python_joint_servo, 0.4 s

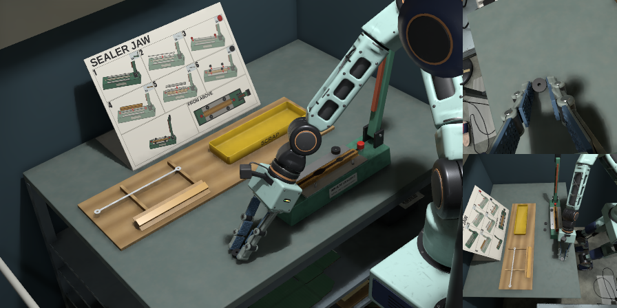R joints 38 50 57 132 -45 8 -33, 400 234 24, 10 58 -81, 99 -16 1, 25. Torso joints 372. Base. Camera -523 875 1151, 65 -45 -61, -61 -79 -8
arm.servo_j([0.659, 0.880, 0.997, 2.300, -0.790, 0.134, -0.579])
arm.gripper.move(0.025)
torso.move(0.372)
base.move(0.000, 0.000, 0.000)

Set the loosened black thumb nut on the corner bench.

arm.servo_j([0.668, 0.876, 1.011, 2.303, -0.785, 0.142, -0.579])
arm.gripper.move(0.036)
